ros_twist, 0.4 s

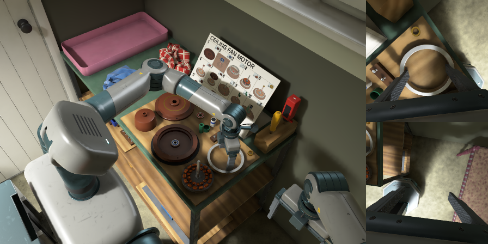R 447 -337 245, 0 0 -100, 0 -100 0, 128. L 594 46 27, 0 0 -100, -50 -86 0, 107. Base. Camera 28 -390 1075, 40 51 -76, 79 -62 0

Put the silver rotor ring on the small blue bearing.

right_twist: {linear: {x: 0.001, y: 0.000, z: 0.000}, angular: {x: 0.00, y: 0.00, z: 0.00}}
right_gripper: {position: 0.128}
left_twist: {linear: {x: -0.025, y: 0.039, z: 0.096}, angular: {x: 0.00, y: 0.00, z: 0.00}}
left_gripper: {position: 0.120}
cmd_vel: {linear: {x: 0.000, y: 0.000}, angular: {z: 0.000}}
